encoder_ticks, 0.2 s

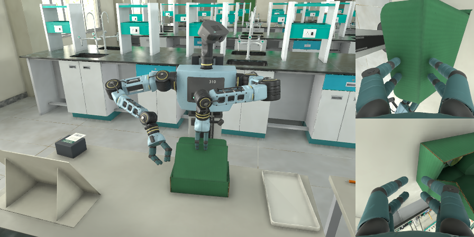R joints 54 80 -80 135 47 -39 -16, 430 -181 86, 52 40 -75, -4 89 45, 25, tips 18 -20 131, 19 21 131, -19 20 131, -19 -20 131. L joints 101 16 -97 90 109 -89 -108, 422 0 192, -15 0 -99, 99 -1 -15, 56, tips 18 36 131, 19 -36 131, -19 -37 132, -19 36 131. Torso joints 666. Base. Camera 1485 40 771, -91 -13 -40, -14 99 -1
2661,2961,1137,3587,2579,1605,1869,25,18,-20,131,19,21,131,-19,20,131,-19,-20,131,3199,2228,949,3067,3287,1035,819,56,18,36,131,19,-36,131,-19,-37,132,-19,36,131,666,0,0,2048

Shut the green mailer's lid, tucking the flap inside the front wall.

2710,2935,1148,3463,3088,1599,1481,25,18,-21,131,19,20,131,-19,20,131,-19,-20,131,3199,2228,948,3067,3287,1035,819,56,18,36,131,19,-37,131,-19,-36,132,-19,37,131,666,0,0,2048
